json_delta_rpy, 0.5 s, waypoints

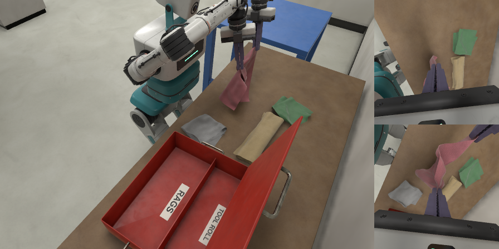R 370 39 253, 25 -1 -97, 86 46 22, 2. L 361 208 250, 23 -17 -96, 97 -1 23, 3. Base. Camera 704 -803 904, -38 53 -76, 81 59 1

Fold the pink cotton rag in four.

{"right": {"position": {"x": 56.6, "y": -5.3, "z": 38.9}, "rotation": {"roll": 7.0, "pitch": -5.8, "yaw": -18.6}, "grip": 0.00}, "left": {"position": {"x": 66.8, "y": 0.4, "z": 39.6}, "rotation": {"roll": 6.4, "pitch": -7.8, "yaw": 0.2}, "grip": 0.04}, "base": {"forward": -0.1, "left": 0.0, "turn_left": 0.0}}
